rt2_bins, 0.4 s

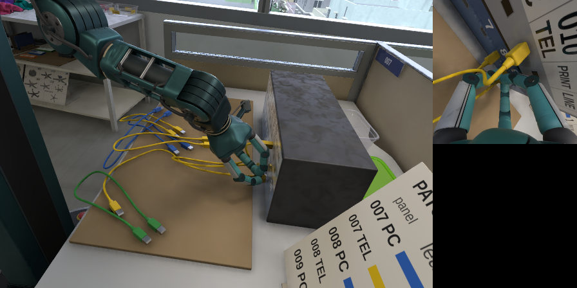R 565 -79 61, 67 -2 -74, 34 -88 33, 4, tips 0 -15 153, -1 0 145, -13 8 153. Base. Camera 474 -535 442, -2 82 -57, 100 7 7

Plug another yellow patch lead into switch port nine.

0 126 129 127 128 128 128 207 128 111 132 146 138 134 110 138 135 128 128 128
